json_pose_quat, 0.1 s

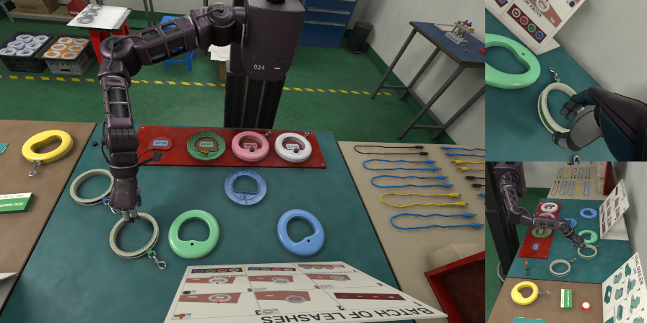R 541 -389 41, 0 0 -100, 100 -1 0, 28, tips 13 20 104, 20 60 105, 5 60 106, -8 34 55, -18 33 50. Base. Camera 854 -172 648, -63 11 -77, 6 99 10
{"arm": {"position": [0.541, -0.389, 0.041], "rotation": [0.002, -0.710, -0.704, 0.001], "gripper": 0.028, "thumb": [0.013, 0.020, 0.104], "index": [0.020, 0.060, 0.105], "middle": [0.005, 0.060, 0.106], "ring": [-0.008, 0.034, 0.055], "little": [-0.018, 0.033, 0.050]}, "base": [0.000, 0.000, 0.000]}

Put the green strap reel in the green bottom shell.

{"arm": {"position": [0.542, -0.389, 0.037], "rotation": [0.001, -0.711, -0.703, -0.001], "thumb": [0.013, 0.019, 0.104], "middle": [0.005, 0.060, 0.105], "little": [-0.017, 0.033, 0.050]}}
